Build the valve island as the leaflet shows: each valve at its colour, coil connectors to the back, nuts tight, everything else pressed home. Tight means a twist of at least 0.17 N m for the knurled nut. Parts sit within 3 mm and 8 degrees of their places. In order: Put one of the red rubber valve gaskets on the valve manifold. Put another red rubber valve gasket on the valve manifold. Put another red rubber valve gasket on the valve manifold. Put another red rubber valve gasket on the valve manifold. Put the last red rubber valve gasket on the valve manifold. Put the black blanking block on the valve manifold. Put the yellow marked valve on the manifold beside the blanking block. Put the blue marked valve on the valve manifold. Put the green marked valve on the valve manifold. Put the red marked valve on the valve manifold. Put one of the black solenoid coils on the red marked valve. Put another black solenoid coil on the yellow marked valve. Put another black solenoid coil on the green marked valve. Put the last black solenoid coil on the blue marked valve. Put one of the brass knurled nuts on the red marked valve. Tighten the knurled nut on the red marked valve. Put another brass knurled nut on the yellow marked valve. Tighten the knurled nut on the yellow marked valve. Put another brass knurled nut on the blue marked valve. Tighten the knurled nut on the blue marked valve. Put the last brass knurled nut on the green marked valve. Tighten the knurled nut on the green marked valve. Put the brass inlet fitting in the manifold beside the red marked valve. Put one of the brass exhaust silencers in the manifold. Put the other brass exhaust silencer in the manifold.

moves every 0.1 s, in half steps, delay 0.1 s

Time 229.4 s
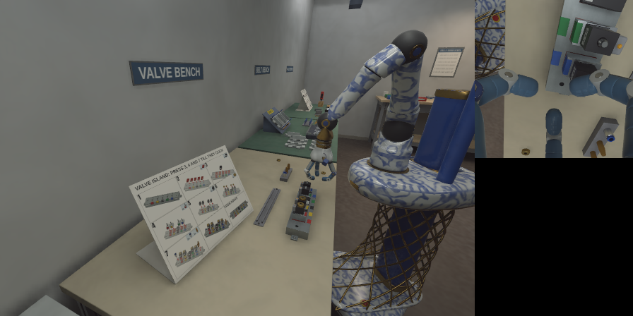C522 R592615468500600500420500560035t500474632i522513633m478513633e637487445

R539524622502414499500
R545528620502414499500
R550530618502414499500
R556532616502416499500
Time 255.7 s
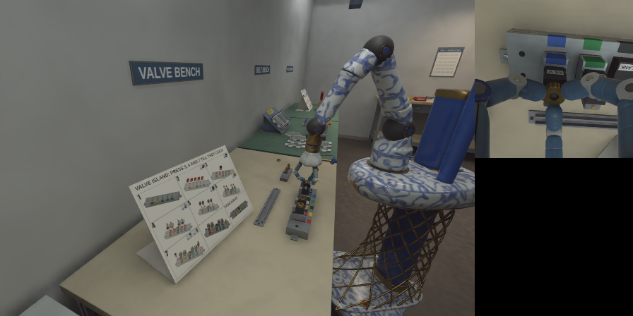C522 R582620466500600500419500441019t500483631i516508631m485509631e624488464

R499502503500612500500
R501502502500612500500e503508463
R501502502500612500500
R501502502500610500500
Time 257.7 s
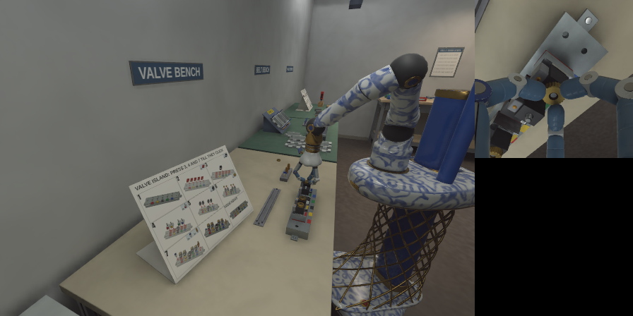C522 R581620467500600501594500466020t500482632i516506632m486511632e627504425

Ri491502496m503490496
hold
R500502500t500503498i493502497m504495497
Rt500501499i497501499m501497499
R500500500502498499500t500499500i501500500m499500500
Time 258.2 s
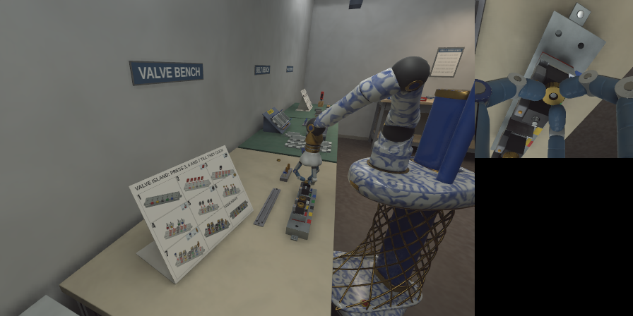C522 R581620467500600500590501457020t500482632i517505632m486512632e627506423

R500500500502484499500t500498500i501501500m499501500
R500500500500462500500t500497500i502501500m498501500
R500500500500432500500t500496500i504502500m497502500
R500500500500408500500i503504501m496500501
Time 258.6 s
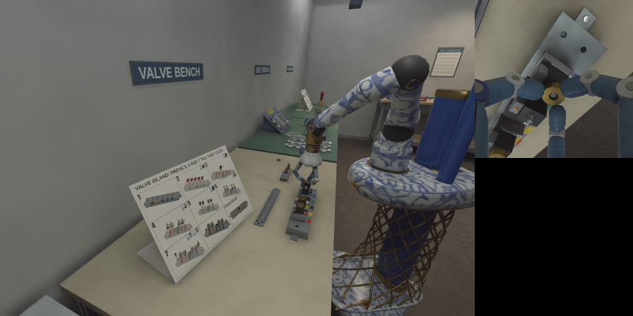C522 R581620467500600501597500476023t500480632i518506632m485513632e627505424

R501500502500398500500t500498501m497499501
R501500502500402500500i500504501m497498501
R500500500500438500500
R499500498500478500500
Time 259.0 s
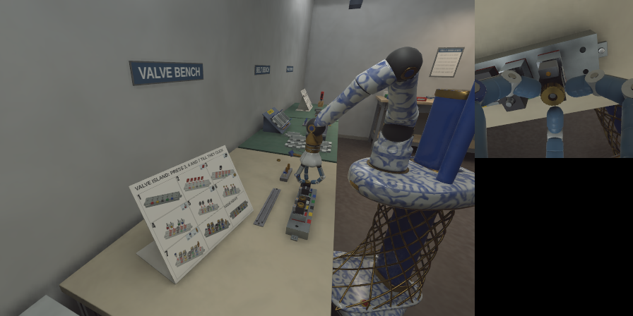C522 R582620467500600501590500544029t500477633i520510633m481512632e627499432

R500500500500496500500
hold
hold
Rt500504500i497499500m502498500
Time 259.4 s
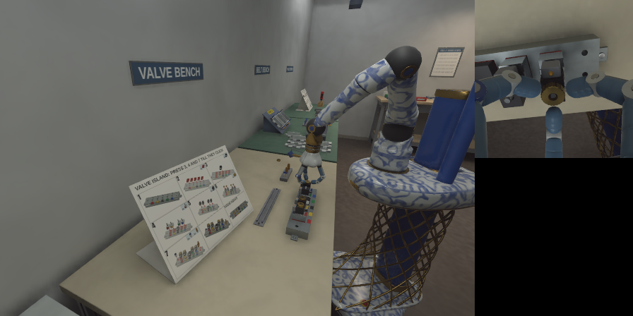C522 R582620467500600501588500548029t500477633i520511633m481511633e627499433

Rt500506500i496498500m504497500
Ri496498500
Rt500504500i496497500m504498500
R500500500t500498500i496497500m502499500
Rt500500499i499499499
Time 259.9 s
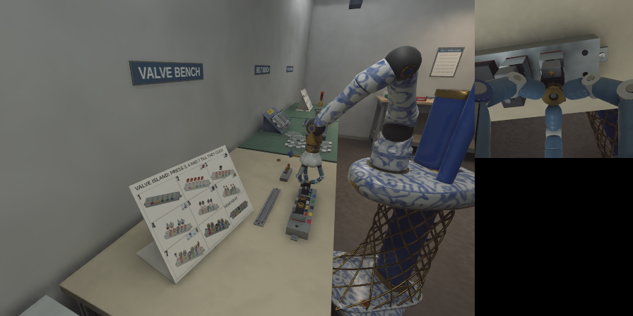C522 R582620467500600501588500548021t500482633i516509633m484509633e627499433

R500502500500502500500t500503497i496498496m505497496
R500502500500514500500t500505498i495498497
R500504500500530500500m505497497
R502504499500542500500i496498498
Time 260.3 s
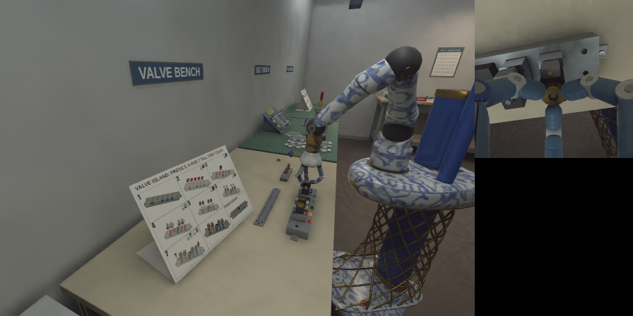C522 R582620467500600501591500541019t500482632i515508632m485509632e627499432

R501506497500550500500t500503499
R501506497500554500500i495499498m503496498
R501506497500552500500e497522475
R501506497499546498500i491501497m502494498
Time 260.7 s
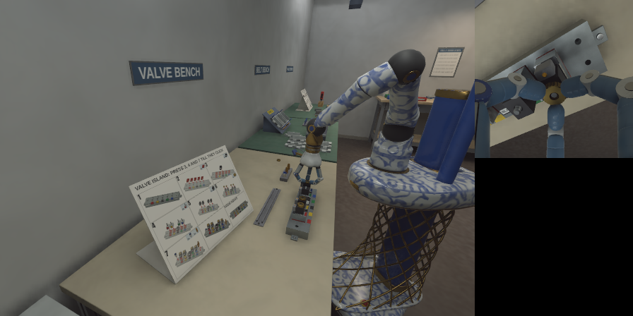C522 R582620467499600501600501506020t500482632i518506632m486511632e627501429

R502506499499538498500
R502508499500524500500
hold
Ri492502498m501494499
